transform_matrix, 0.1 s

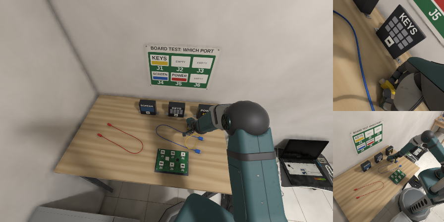R 478 396 -3, 5 -4 -100, 68 73 0, 0, tips 18 36 106, 18 57 108, 6 43 74. Base. Head 38 51. Camera 0 220 783, 50 39 -77, 61 -79 0
matrix: -0.731 0.680 0.047 0.478 0.679 0.733 -0.044 0.396 -0.064 -0.001 -0.998 -0.003; gripper: 0.000; thumb: 0.018 0.036 0.106; index: 0.018 0.057 0.108; middle: 0.006 0.043 0.074
base: 0.000 0.000 0.000
head: 0.662 0.883

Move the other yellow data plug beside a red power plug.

matrix: -0.731 0.681 0.047 0.479 0.679 0.733 -0.045 0.396 -0.065 -0.001 -0.998 -0.004; thumb: 0.019 0.045 0.100; index: 0.020 0.046 0.101; middle: 0.006 0.043 0.071
